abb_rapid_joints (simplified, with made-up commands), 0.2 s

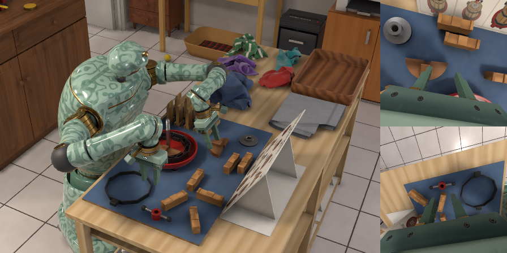R joints 143 61 -94 93 -132 147 66, 536 -371 191, 0 1 -100, -100 0 0, 35. L joints 116 23 -81 108 -143 120 41, 567 57 76, 35 0 -94, -2 -100 -1, 55. Torso joints 116. Base. Camera 1235 -1454 1297, -37 73 -57, 89 46 1
T_ROB_R: MoveAbsJ [142.7,60.6,-93.9,92.7,-131.7,146.6,65.9], v10, fine, tool0;
T_ROB_R: g_MoveTo 35.2;
T_ROB_L: MoveAbsJ [116.5,23.2,-80.9,108.4,-143.3,120.0,41.3], v10, fine, tool0;
T_ROB_L: g_MoveTo 54.9;
Set_torso [116.2];
Set_base [0.0,0.0,0.0];

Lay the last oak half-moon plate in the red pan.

T_ROB_L: MoveAbsJ [118.2,26.8,-80.2,111.3,-141.9,122.6,42.3], v150, fine, tool0;
Set_base [0.1,0.0,0.0];
